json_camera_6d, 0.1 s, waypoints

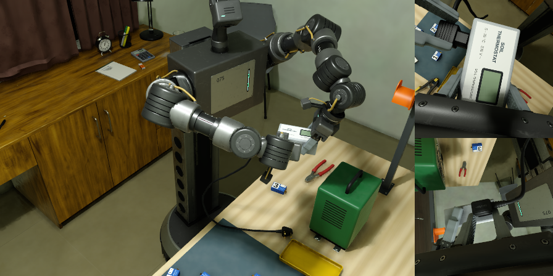R 222 24 1187, 26 -5 97, -95 -19 24, 32. L 301 14 1241, -40 63 67, 30 -60 74, 70. Base. Camera 1187, 0 -78 -63
{"right": {"position": [0.222, 0.024, 1.187], "rotation": [-0.171, 0.981, 0.097, -0.952, -0.190, 0.241], "gripper": 0.032}, "left": {"position": [0.301, 0.014, 1.241], "rotation": [-0.866, -0.497, -0.051, 0.302, -0.601, 0.740], "gripper": 0.070}, "base": [0.000, 0.000, 0.000]}

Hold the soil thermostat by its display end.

{"right": {"position": [0.224, 0.020, 1.189], "rotation": [-0.175, 0.980, 0.098, -0.952, -0.194, 0.237], "gripper": 0.000}, "left": {"position": [0.301, 0.013, 1.241], "rotation": [-0.865, -0.499, -0.052, 0.302, -0.601, 0.740], "gripper": 0.060}, "base": [0.000, 0.000, 0.000]}
